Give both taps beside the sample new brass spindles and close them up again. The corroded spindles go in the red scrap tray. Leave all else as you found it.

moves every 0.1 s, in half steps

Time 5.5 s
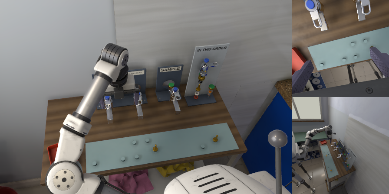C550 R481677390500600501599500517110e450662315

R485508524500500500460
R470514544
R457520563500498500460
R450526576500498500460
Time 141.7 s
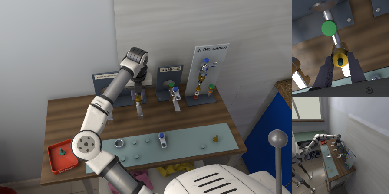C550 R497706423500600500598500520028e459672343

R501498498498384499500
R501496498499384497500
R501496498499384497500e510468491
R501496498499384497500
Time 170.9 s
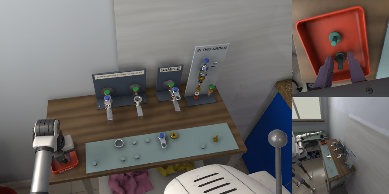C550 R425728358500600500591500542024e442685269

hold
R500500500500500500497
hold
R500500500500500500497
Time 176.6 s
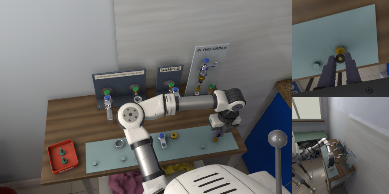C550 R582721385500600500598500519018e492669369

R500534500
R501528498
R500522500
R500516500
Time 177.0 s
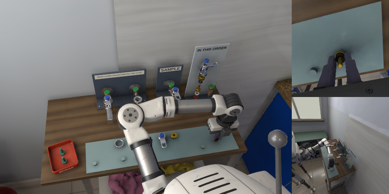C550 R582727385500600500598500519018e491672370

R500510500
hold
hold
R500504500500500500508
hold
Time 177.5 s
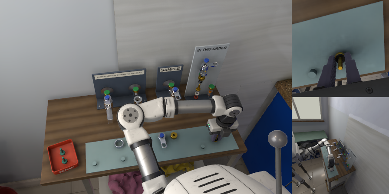C550 R582728385500600500598500519018e491672370

hold
hold
hold
hold
R500494500
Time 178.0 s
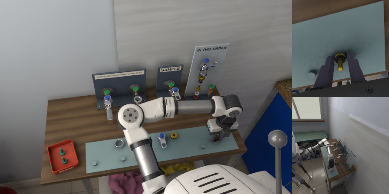C550 R582728385500600500598500519026e491673370

R500488500
R501486498
hold
hold
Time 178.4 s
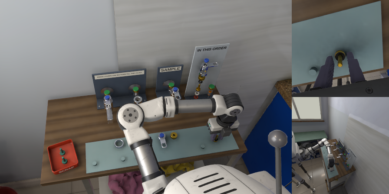C550 R582726385500600500598500519026e491672370

R499502502500500500474
hold
R500500500
hold
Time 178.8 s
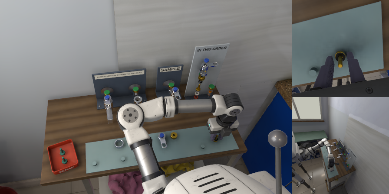C550 R582726385500600500598500519026e491672370

hold
hold
hold
hold
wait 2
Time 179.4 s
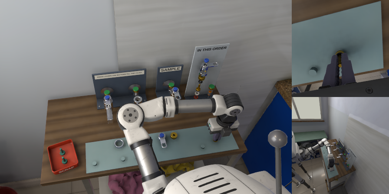C550 R582726385500600500598500519006e491672370

R500482500
R495464502
R477452511
R455448518
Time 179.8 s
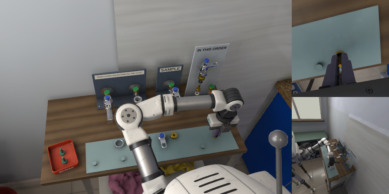C550 R579719386500600500598500519006e490670369

R432452529
R417456537
R407462541
R404468543
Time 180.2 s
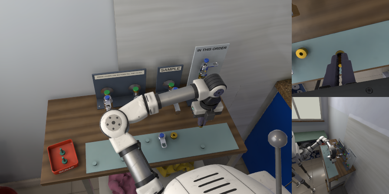C550 R561710394500600500598500519006e479669362

R404472543
R404472543
R404474543
R404476543
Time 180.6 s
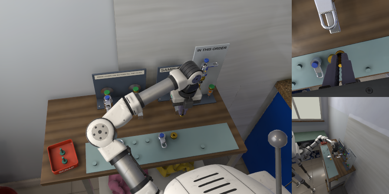C550 R541704403500600500598500519006e469671354

R404480543e467502467
R403482542502500501500
R403482542
R402484544
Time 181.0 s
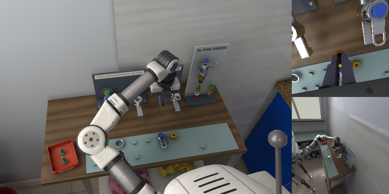C550 R521700412500600500598500519006e463672348

R404490545e488480473
R404494543e490476473
R415496536
R430502530
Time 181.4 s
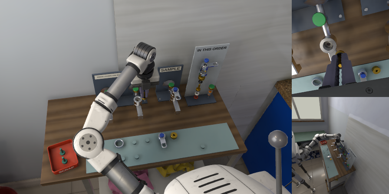C550 R504698419500600500598500519006e460670344

R454510522
R474512512
R490508505
hold
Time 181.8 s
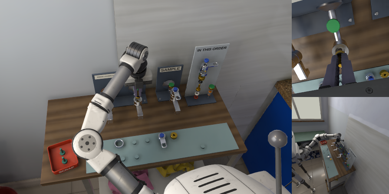C550 R497701423500600500598500519006e460671344

hold
hold
R503512499
R501524498
R500528500
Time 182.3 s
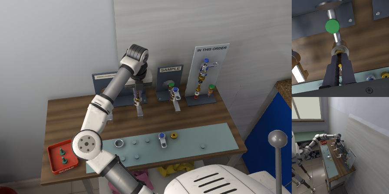C550 R497704422500600500598500519006e459672344

R500524500
R501520498
R501514498
R500508500
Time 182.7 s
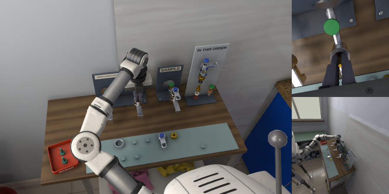C550 R497707422500600500598500519006e458674343

hold
hold
R500502500
R500500500500500500512
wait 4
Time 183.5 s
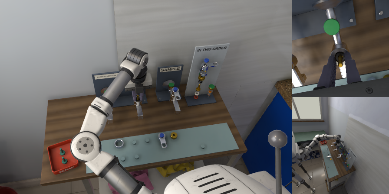C550 R497707422500600500598500519018e458674343

hold
R500498500
R500488500
R500476500
R500464500
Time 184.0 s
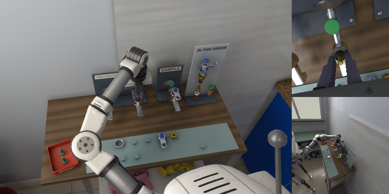C550 R497705422500600500598500519018e458673343

R503460499500498500521
R515470488500486500500
R530484475500472500500
R548500460500464500500
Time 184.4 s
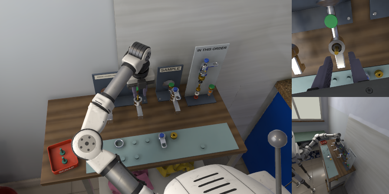C550 R500699420500600500596500528038e459670343

R560512449498464499500
R567520443498464499500
R569524444498464499500
R567528443498464499500
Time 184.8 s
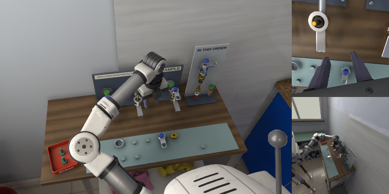C550 R513702409500600500585500552039e458667339

R566532445498464499500e500484487
R564536446501464498500e501488492
R564540446501464498500e497516508
R560542451498464499500e499520515
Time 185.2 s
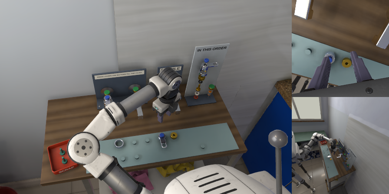C550 R527710397500600501569500573039e458666338

R554546455498464499500e504510512
R542544464498464499500e502512513
R530540475499464497500e498528516
R517532489499464497500e498522512
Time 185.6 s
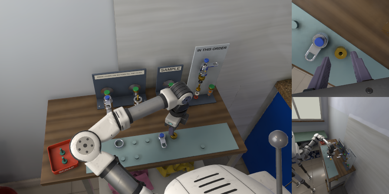C550 R536719390500600500548500588039e458670341

R506522496500466500500
R501508498500478500500
R501502498
hold
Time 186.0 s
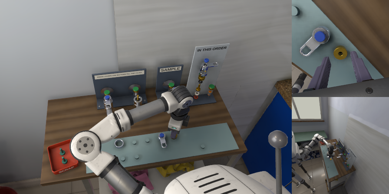C550 R537722389500600500533500595039e458670341

hold
R500516500
R500532500
R500532500
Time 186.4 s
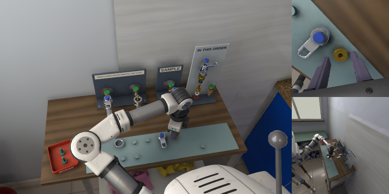C550 R537725389500600500533500594039e458672342

R500522500500500500461
R500512500
R500508500
hold
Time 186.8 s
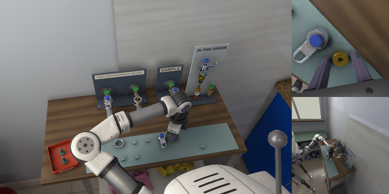C550 R537728389500600500533500594037e458673342

hold
hold
hold
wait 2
R500486500
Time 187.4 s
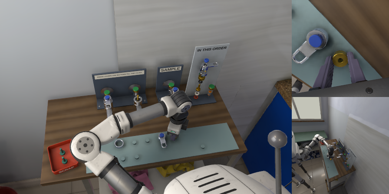C550 R537728389500600500533500594027e458673342

R499468502500498500500
R490450509500486500500
R479440518500472500500
R462438531500464500500
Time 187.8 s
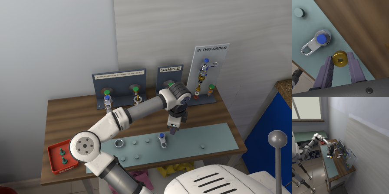C550 R534718392500600500520500598027e458669340

R450440540499464502500
R445446547499464502500
R442452550500464500500
R437458552500464500500
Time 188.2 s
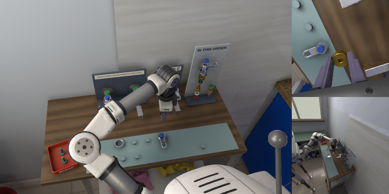C550 R522707401501600500494501600027e459664337

R435462553502464501500
R436466556501464503500
R436470556499464502500
R436472554500464500500
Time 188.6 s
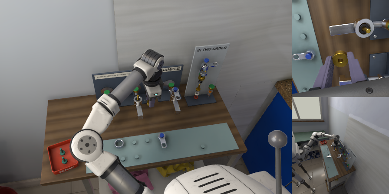C550 R509699413500600499468501595027e461661337

R437478552500464500500
R446486545502464501500
R458494536502466501500
R472500524500466500500e502508511
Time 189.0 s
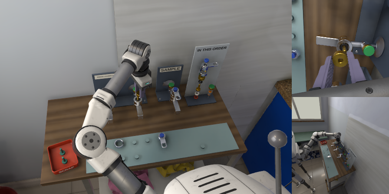C550 R498697421500600500445500583027e463660339

R485504514500466500500e497520514
R494506506499478502500e495518507
hold
hold
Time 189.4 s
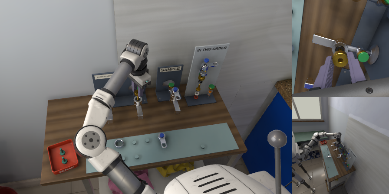C550 R497697423500600500434500575027e462662341

hold
R500500500500454500500
R500500500500408500500e501492496
R501500498500388500500e501496498
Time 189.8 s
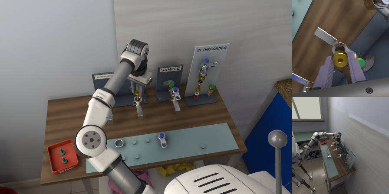C550 R497698423500600500409500543027e463661341

R502500501500388500500e501498498
R500500500500386500500e500502500
R502500501500386500500
R500500500500386500500e499502502
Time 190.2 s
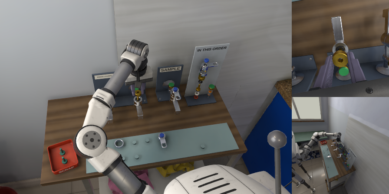C550 R497698423499600500407500463027e463661340

R500498500498386499500
R500502500499386497500e497504501
R500500500500386500500e498502499
R501500498500386500500e498500499
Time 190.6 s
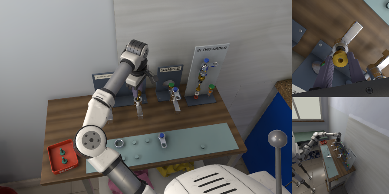C550 R497698423500600500464500407027e463661340

R500498500500386500500e500502500
R500500500498386499500
R500502500498386499500e502498501
R500500500498386499500e500498500
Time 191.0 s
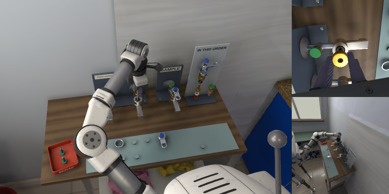C550 R497698423500600500543500410027e463660340

R500502500500392500500
R500508500500430500500
R501514498
R501516498498496499500
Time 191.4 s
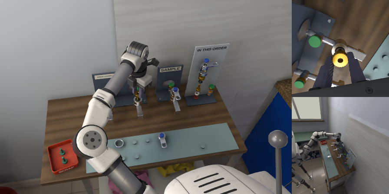C550 R497700422500600500576500435027e463659339

R500512500
R499506502500500500500
hold
R500500500
hold
R500502500
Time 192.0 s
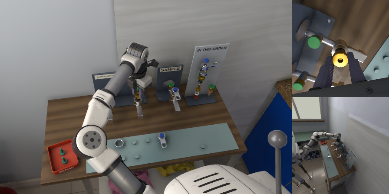C550 R497701423500600500576500435027e463660339

R500510500
R500520500
R500524500
R500518500500508500500
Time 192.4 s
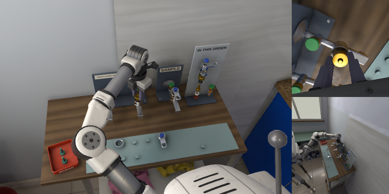C550 R497704423500600500576500435027e462661339

R500510500500546500500e490524505
R501506498500588500500
R501506498502612501500
R501504498502616501500
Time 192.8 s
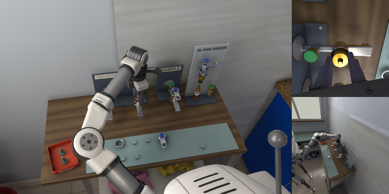C550 R497705423500600500534500406027e460666341

R501504498502618501500
R501504498502618501500
R501504498503618499500
R501504498503618499500
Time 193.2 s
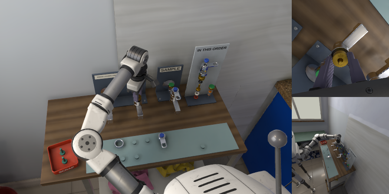C550 R497705423500600499453499412027e459671343

R501504498503618499500
R501504498503618499500e494510498
R501504498503618499500
R501504498503616499500
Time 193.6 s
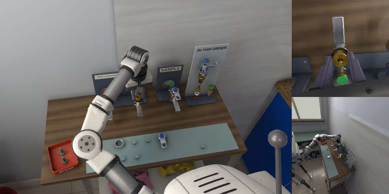C550 R497705423499600500403499476027e459673344

R501504498501616498500e497504497
R501504498501618498500e498494493
R501504498501618498500
R501504498501618498500e497500497
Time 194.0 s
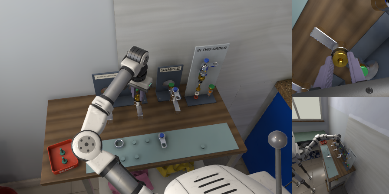C550 R497705423499600500411499547027e459674344

R501504498500618500500e499496497
R501504498500618500500
R501504498500618500500e497512503
R501504498500618500500e499498497
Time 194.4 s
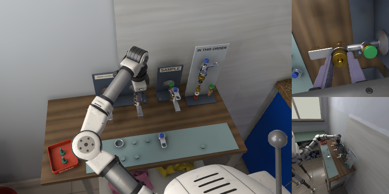C550 R497706423500600500486500599027e458674344

R501504498502618501500
R500504500502618501500e498506499
R500504500502618501500e499494496
R500504500502616501500
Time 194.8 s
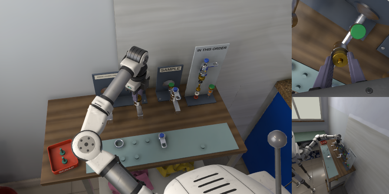C550 R497706423500600500564500577027e459674344

R500504500502616501500
R500504500503618499500e498498495
R500504500503618499500
R500504500503610499510
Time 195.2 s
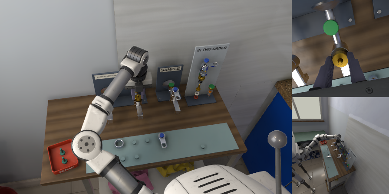C550 R497706423500600500600500505027e459674344

R500504500501572498500
hold
R500504500501506498500
hold
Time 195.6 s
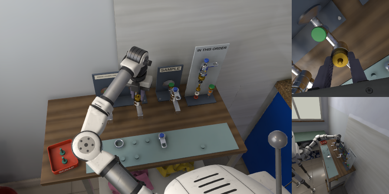C550 R497706423500600500596500473037e458676344

hold
R501498498500492500500
R501500498500454500500
R500500500500412500500e501478490
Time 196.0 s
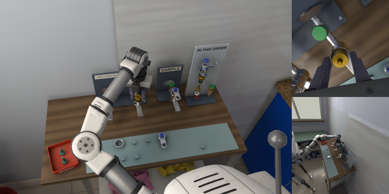C550 R497706422500600500599500485037e458675344

R500500500500388500500
R500500500498384499500
R500502500498384499500
R502500501498384499500
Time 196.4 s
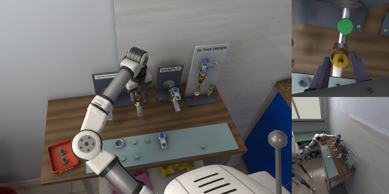C550 R497706422500600500578500562037e459670342

R502500501500384500500
R500500500500384500500e508468488
R498500499498384499500e505482493
R500500500498384499500e501496498
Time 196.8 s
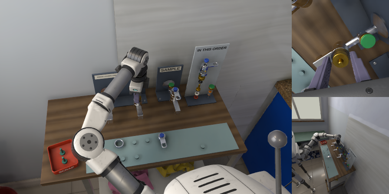C550 R497706422500600500506500600037e460665340

R502500501501384498500e499498497
R500500500500384500500e498504499
R498500499500384500500
R500500500498384499500e501498498
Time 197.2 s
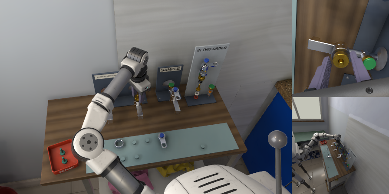C550 R497706423500600500430500572037e460664340

R500500500498384499500e500500500
R500500500500384500500e500500500
R500500500500384500500e498502499
R500500500500384500500
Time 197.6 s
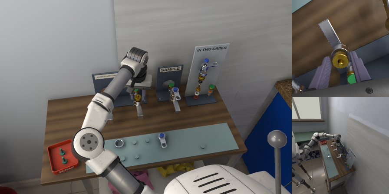C550 R497706422500600500400500496037e460664340

R500500500498384499500e499504502
R500500500498384499500e499502502
R500502500498384499500e497506501
R500500500500384500500e500500500
